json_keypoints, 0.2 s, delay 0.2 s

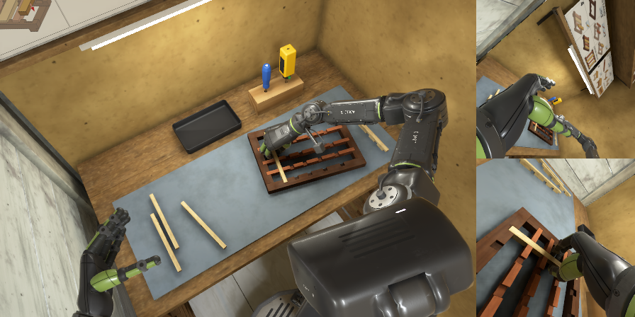R 430 -401 31, 15 -4 -99, 60 80 6, 14, tips 14 32 124, 24 62 125, 7 62 125, -10 42 59, -22 40 54. L 387 107 480, -20 -98 8, -97 21 10, 96, tips 15 12 123, 21 -106 124, 4 -106 125, -13 -107 122, -28 -104 102. Base. Camera 95 140 1078, 35 -37 -86, -80 -60 -6
{"right": {"points": [411.7, -396.0, 149.0, 420.0, -414.8, 29.5, 440.5, -387.2, 31.6], "thumb": [14.5, 32.4, 124.1], "index": [23.5, 61.6, 125.2], "middle": [6.8, 61.9, 124.9], "ring": [-10.4, 41.6, 59.5], "little": [-22.0, 40.5, 53.9]}, "left": {"points": [411.2, 223.8, 469.4, 330.3, 119.1, 485.2, 443.1, 94.4, 473.9], "thumb": [15.0, 12.0, 123.1], "index": [21.1, -105.7, 124.2], "middle": [4.0, -106.2, 125.3], "ring": [-12.6, -106.9, 121.5], "little": [-28.2, -104.4, 102.2]}, "base": [0.0, 0.0, 0.000]}

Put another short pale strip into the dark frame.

{"right": {"points": [412.0, -395.4, 178.8, 420.3, -414.2, 59.4, 441.0, -386.5, 61.4], "thumb": [14.7, 32.8, 124.1], "index": [23.5, 61.2, 125.2], "middle": [6.7, 61.3, 124.8], "ring": [-9.4, 39.6, 64.2], "little": [-21.6, 40.2, 57.6]}, "left": {"points": [411.5, 223.7, 469.3, 330.6, 119.0, 484.9, 443.4, 94.3, 473.8]}, "base": [-0.1, 0.0, 0.000]}
